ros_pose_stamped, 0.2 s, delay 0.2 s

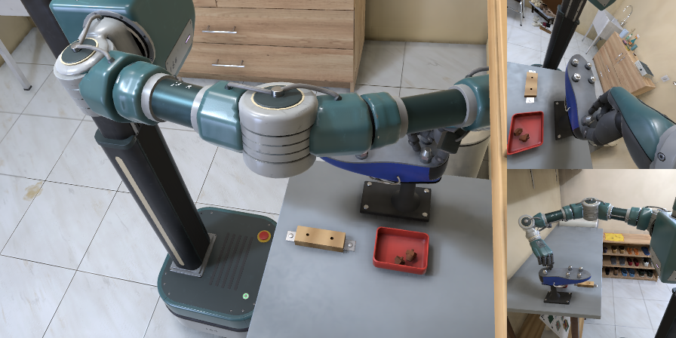R 584 -61 204, 1 0 -100, -81 59 -1, 15, tips 15 26 125, 15 68 126, 6 44 71, -10 40 62, -22 39 57. Base. Camera 545 -635 896, -29 55 -78, 95 28 -16
pose: {position: {x: 0.5845, y: -0.0606, z: 0.2041}, orientation: {x: -0.453, y: 0.891, z: -0.001, w: 0.005}}
gripper: {position: 0.0150}
thumb: {thumb_x: 0.0152, thumb_y: 0.0260, thumb_z: 0.1245}
index: {index_x: 0.0154, index_y: 0.0683, index_z: 0.1260}
middle: {middle_x: 0.0062, middle_y: 0.0438, middle_z: 0.0706}
ring: {ring_x: -0.0100, ring_y: 0.0405, ring_z: 0.0622}
little: {little_x: -0.0216, little_y: 0.0393, little_z: 0.0570}
base: {forward: 0.0000, left: 0.0000, turn_left: 0.000}

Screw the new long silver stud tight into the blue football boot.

pose: {position: {x: 0.5834, y: -0.0611, z: 0.2042}, orientation: {x: -0.805, y: 0.594, z: -0.003, w: -0.001}}
gripper: {position: 0.0152}
thumb: {thumb_x: 0.0151, thumb_y: 0.0254, thumb_z: 0.1245}
index: {index_x: 0.0153, index_y: 0.0685, index_z: 0.1260}
middle: {middle_x: 0.0063, middle_y: 0.0436, middle_z: 0.0731}
ring: {ring_x: -0.0100, ring_y: 0.0405, ring_z: 0.0656}
little: {little_x: -0.0216, little_y: 0.0392, little_z: 0.0593}
base: {forward: 0.0001, left: 0.0000, turn_left: 0.000}
